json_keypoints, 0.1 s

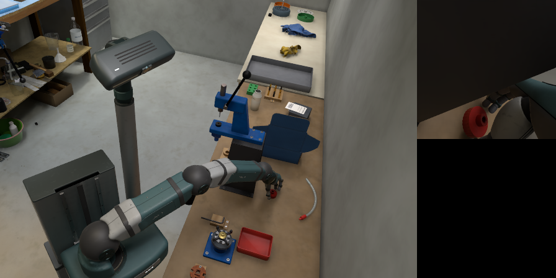R 111 779 22, 23 6 -97, -24 97 0, 58, tips 15 11 125, 21 83 125, 4 83 126. Base. Camera 626 -136 1169, -55 51 -66, 62 78 9
{"arm": {"points": [83.2, 772.6, 138.8, 120.4, 741.7, 22.4, 101.9, 817.0, 22.3], "thumb": [14.8, 10.6, 124.5], "index": [21.3, 82.8, 125.3], "middle": [3.7, 83.4, 125.5]}, "base": [0.0, 0.0, 0.000]}

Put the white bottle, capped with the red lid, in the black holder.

{"arm": {"points": [77.3, 771.9, 131.5, 115.0, 741.0, 15.1, 95.8, 816.4, 14.9], "thumb": [15.0, 10.8, 124.5], "index": [21.3, 83.0, 125.3], "middle": [3.7, 83.6, 125.5]}}
